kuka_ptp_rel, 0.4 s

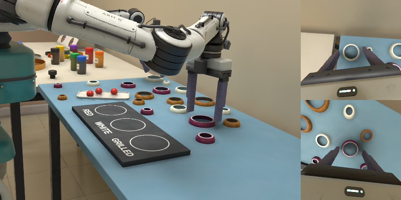R joints 68 32 -60 70 66 -100 26, 568 -257 35, 0 0 -100, 8 -100 0, 95. L joints 72 14 -53 37 43 -69 23, 754 240 39, 46 4 -89, 8 -100 -1, 95. Torso joints 380. Camera -146 -954 361, 57 77 -29, 81 -58 5

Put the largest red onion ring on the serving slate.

R: PTP_REL {A1 0.04, A2 -0.03, A3 -0.01, A4 -0.11, A5 -0.01, A6 0.00, A7 -0.07}
L: PTP_REL {A1 0.15, A2 -0.27, A3 0.08, A4 -0.78, A5 0.04, A6 0.32, A7 -0.38}
